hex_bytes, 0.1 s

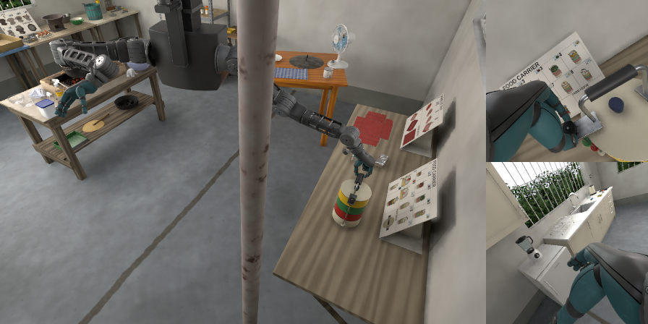R -662 571 943, -4 55 -83, -98 12 13, 96, tips 15 -12 123, 21 106 124, 4 106 125, -13 107 122. L 583 984 1014, 1 100 -1, -90 1 43, 14, tips 15 -26 124, 16 -64 126, 7 -45 70, -10 -42 62. Base. Camera 1219, 0 66 75, 100 1 0

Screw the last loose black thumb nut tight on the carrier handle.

800800800800800800000800800800800800800800800800800800800800800800800800800FFF7F07F07FD8088137FE800800800800800800800800800
